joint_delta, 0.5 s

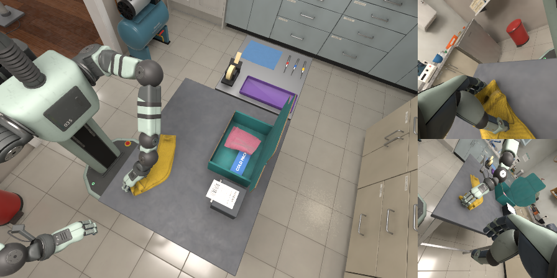R joints 155 72 32 112 52 -34 -108, 422 -300 155, 0 1 -100, 42 91 1, 40, tips 13 13 104, 17 66 105, 3 65 105, -10 66 102. L joints 112 4 44 94 7 -30 -99, 405 -67 13, 1 1 -100, 41 91 2, 68, tips 12 3 104, 18 -76 105, 3 -78 105, -11 -77 102. Torso joints 714. Base. Camera 758 -142 929, -18 41 -89, 86 50 5

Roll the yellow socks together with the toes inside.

R502500500499502498500501t500500500i500500500m500500500r500500500 L495512507499511494487482t500489500i500508500m500510500r500508500 T499 B500500500
